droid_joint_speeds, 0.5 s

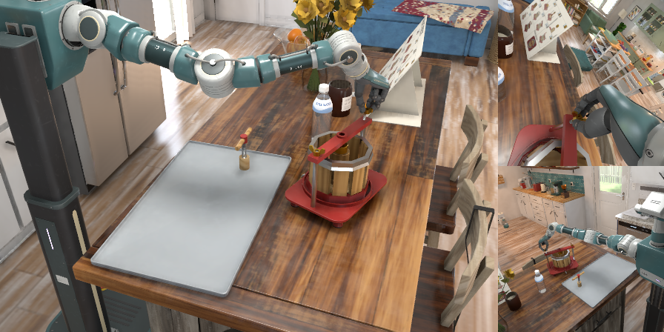R joints -21 76 56 42 68 -66 -20, 278 -849 242, 2 0 -100, 74 -67 1, 9, tips 15 34 125, 24 56 125, 7 59 126, -10 43 56, -22 42 51. Torso joints 885. Base. Camera -1012 -1026 904, 77 32 -56, 37 -93 -2

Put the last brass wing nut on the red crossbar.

[-0.04, -0.05, 0.08, 0.09, -0.07, -0.02, 0.04, 1.00, 0.000, 0.000, 0.000, 0.000, 0.000, 0.000, 0.000, 0.000, 0.000, 0.000, 0.000, 0.000, 0.000, 0.000, 0.000, 0.000, 0.000, 0.000, 0.000]
